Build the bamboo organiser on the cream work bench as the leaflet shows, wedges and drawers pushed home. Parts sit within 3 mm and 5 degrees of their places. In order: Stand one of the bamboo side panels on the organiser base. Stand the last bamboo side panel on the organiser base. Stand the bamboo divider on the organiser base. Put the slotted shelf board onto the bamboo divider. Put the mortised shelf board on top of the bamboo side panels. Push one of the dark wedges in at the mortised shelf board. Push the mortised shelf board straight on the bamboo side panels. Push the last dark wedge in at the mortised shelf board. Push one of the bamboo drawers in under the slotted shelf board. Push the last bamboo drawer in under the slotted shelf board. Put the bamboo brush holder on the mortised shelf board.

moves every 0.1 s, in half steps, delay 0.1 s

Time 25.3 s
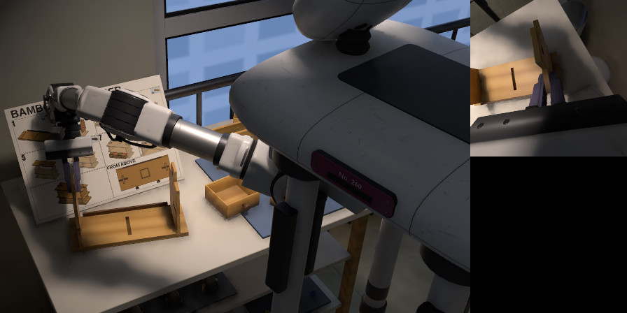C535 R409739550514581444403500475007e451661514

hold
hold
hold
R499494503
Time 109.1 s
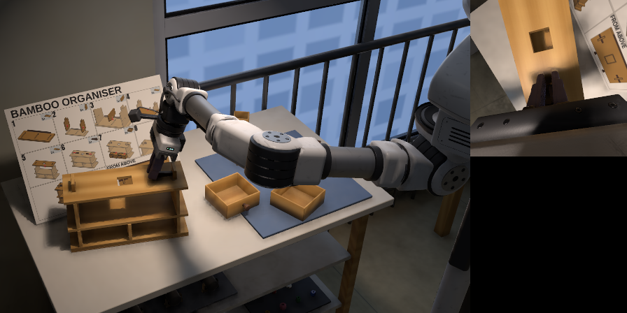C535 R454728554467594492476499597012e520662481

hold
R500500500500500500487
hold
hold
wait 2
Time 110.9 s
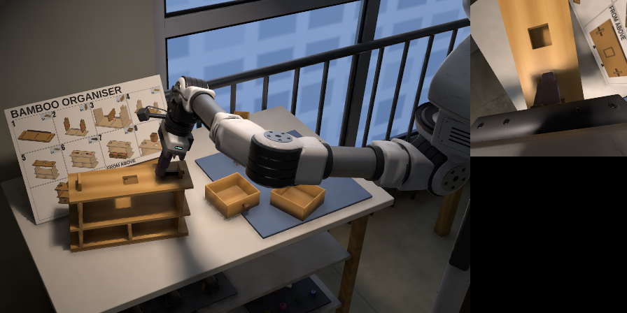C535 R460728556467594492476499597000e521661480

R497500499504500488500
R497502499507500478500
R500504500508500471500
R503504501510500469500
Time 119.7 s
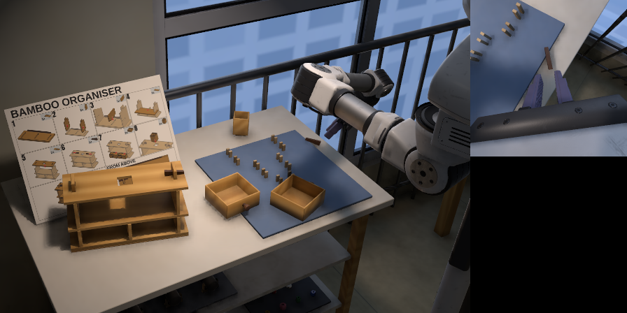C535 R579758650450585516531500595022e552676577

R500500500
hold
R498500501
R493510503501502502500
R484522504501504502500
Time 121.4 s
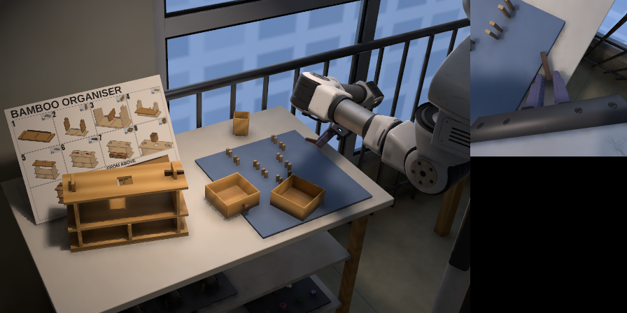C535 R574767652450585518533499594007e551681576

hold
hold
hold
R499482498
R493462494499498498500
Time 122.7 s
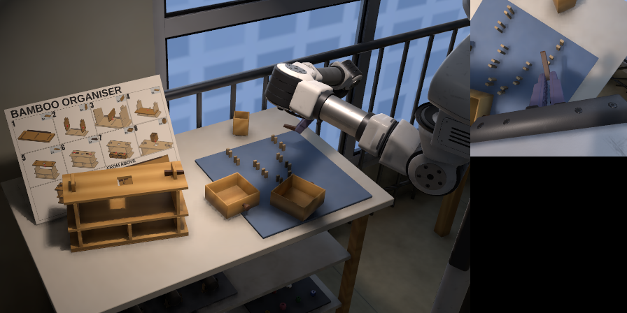C535 R547744633453588513522497598007e530664551

R416468437500490496500e465468419
R415470438499490496500
R415474438499490496500
R415476438499492496500
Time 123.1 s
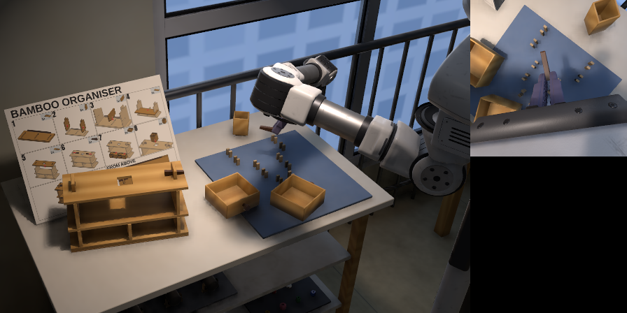C535 R531738622455589510515497599007e523658534

R414476436499492496500
R412476437501490497500
R412478437501490497500
R414480436499490498500
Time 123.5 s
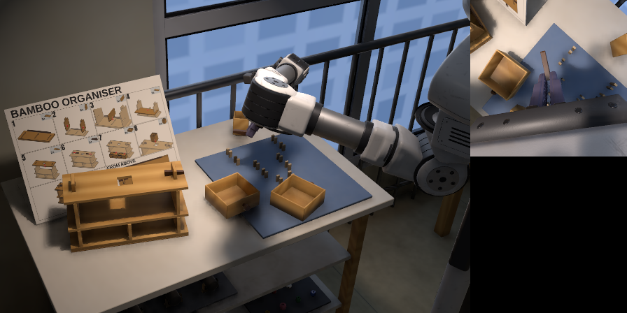C535 R510732607457590507508496600007e520655516

R414480436499490496500
R414482436499490496500
R412482437499490498500
R412484437501492497500
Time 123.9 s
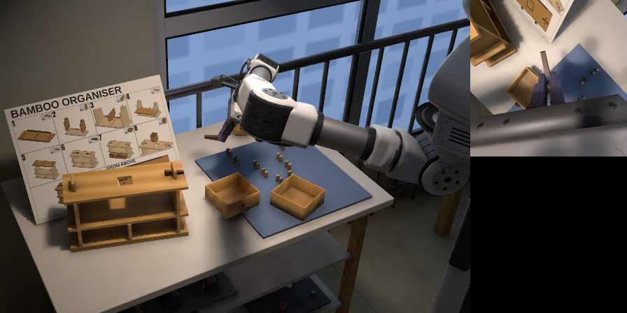C535 R493728595459591503501497600007e519654503

R411484435501492497500
R413486434499490498500
R414486436499490498500
R412488437499490496500
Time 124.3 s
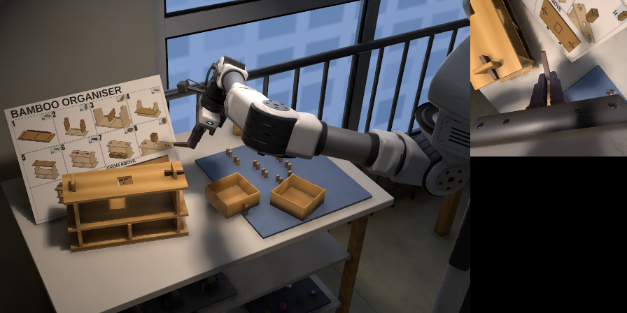C535 R474725581461592501494497600007e520655494

R411490435499490496500
R413492434499490498500
R414492436500490500500
R411494435499490498500
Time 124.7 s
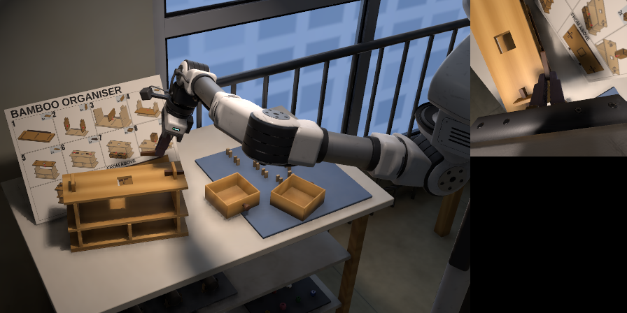C535 R454723568463593497487497599007e520657490

R411498435499490498500
R414502436499492498500
R420510442498492501500
R432518449498492501500
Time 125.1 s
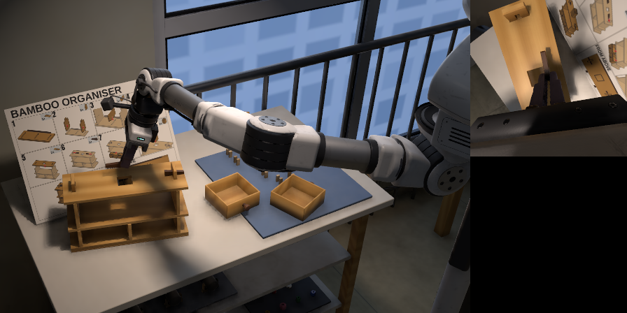C535 R435723554466594495480498598007e518662493

R450518463500494500500
R466516479500496500500
R484508491
R495504498
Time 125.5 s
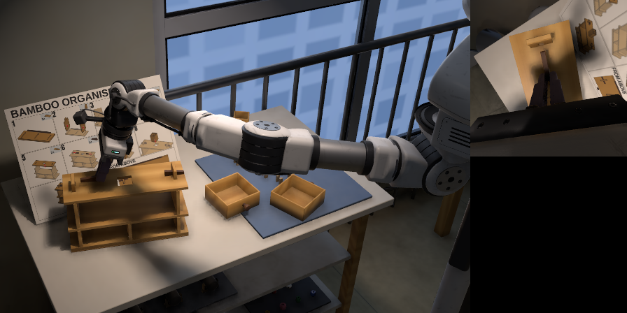C535 R425726547466594493476499597007e517666497

hold
hold
R498502501500500494500
R496504501500500489500
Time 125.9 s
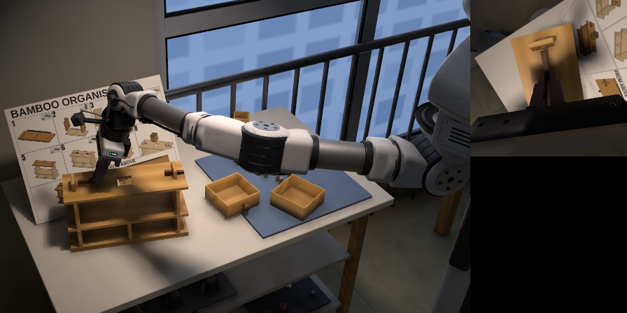C535 R424727547469595493476500597007e517667498

R494504502499500492500
R494502500499500496500
R493500498499500498500
R493500498
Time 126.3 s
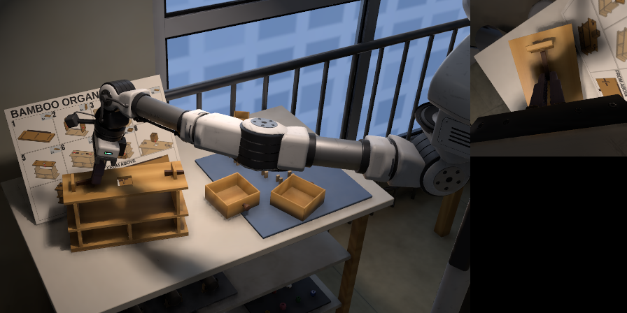C535 R423727547472596492476501597007e516669503

R495500498
hold
R499500496
hold
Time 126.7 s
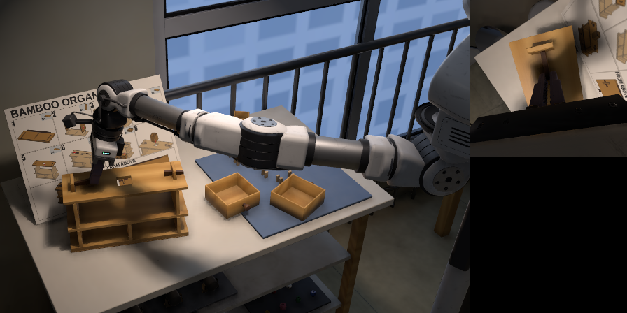C535 R422727547472596492476501597007e516669504

R497500497
R496500500
R496502500
R496502500
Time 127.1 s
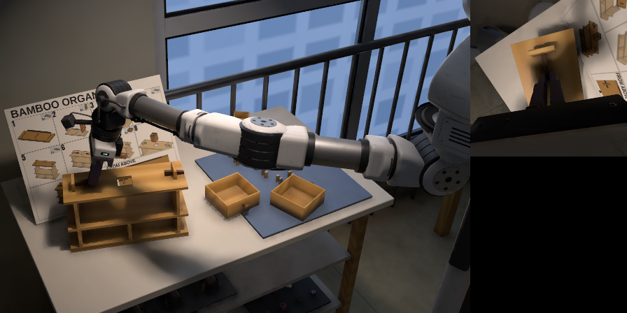C535 R421728546472596492476501597007e516669505

hold
R498500501
hold
hold
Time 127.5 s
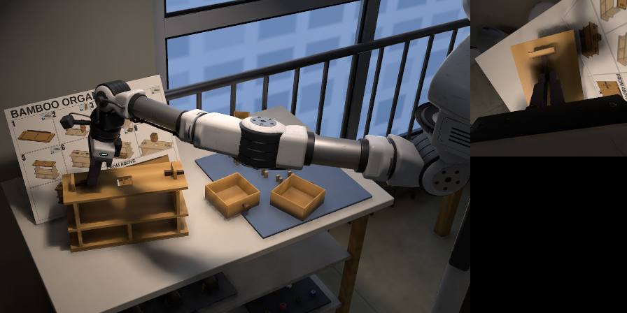C535 R421728546472596492476501597007e516670506

R500500500500500500515
R500500500500500500506
hold
hold
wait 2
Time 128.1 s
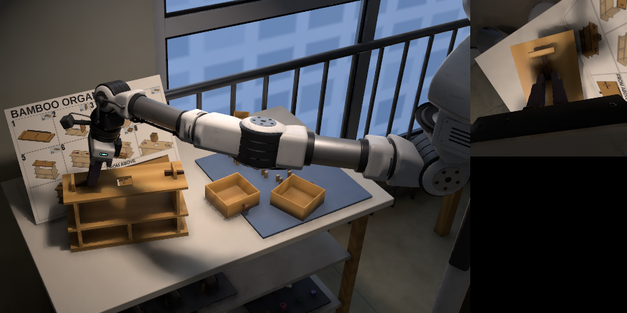C535 R421728546472596492476501597013e516670506

hold
R507500502501500502500
R515500505500500506500
R517500504501500508500
R517502504
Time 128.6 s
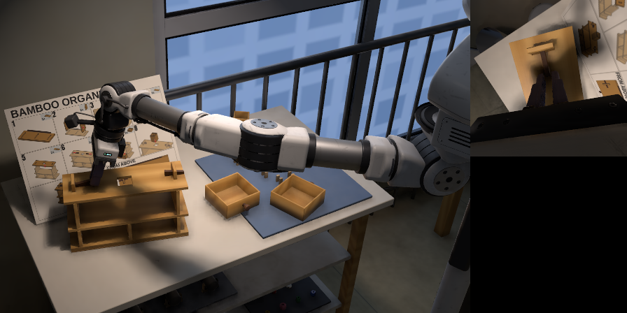C535 R423728547468594492476500597013e517668500

R509502501501500502500
R503500501
hold
R500500500500500500487
hold
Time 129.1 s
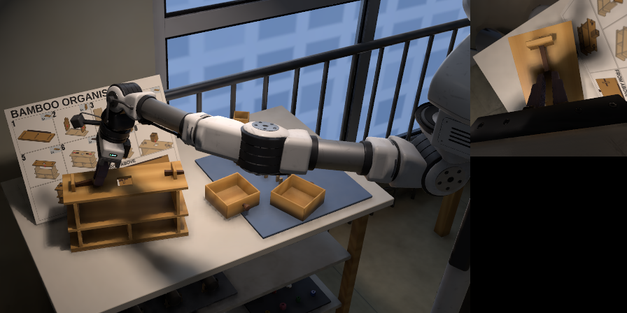C535 R425728547467594493476499597013e517667498

hold
hold
hold
R493500498
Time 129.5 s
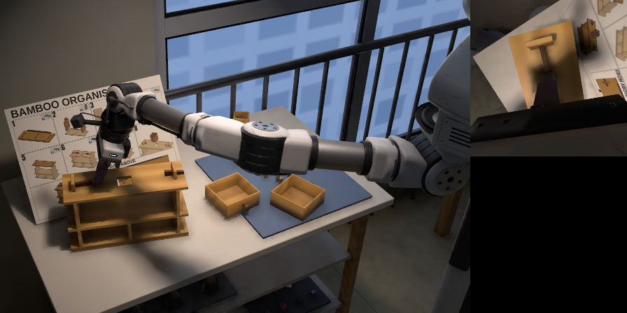C535 R425728547467594493476499597000e517667498

R486500497
R484498497
R484498497
R486500497
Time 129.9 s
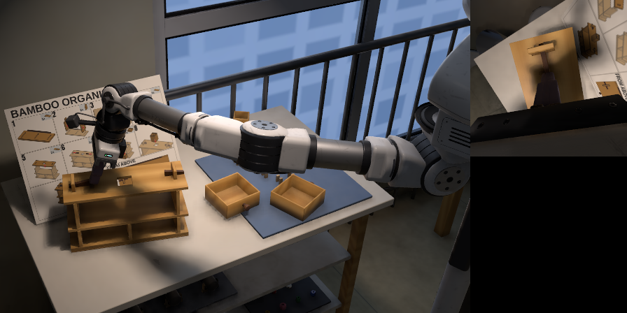C535 R421728546467594493476499597000e516668501

R487500494
R488500496
R491500499
R496500500
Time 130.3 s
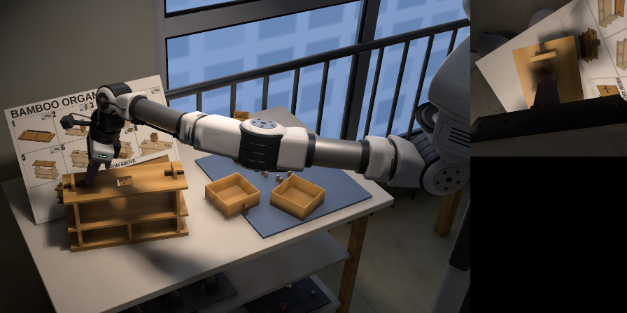C535 R419728546467594493476499597000e516670504

hold
hold
R505500502
R510496503
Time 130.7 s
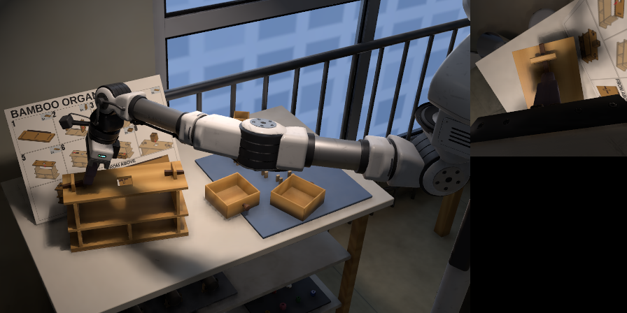C535 R419728546467594493476499597000e516669504

R511486502
R511476502
R515466505
R515460505
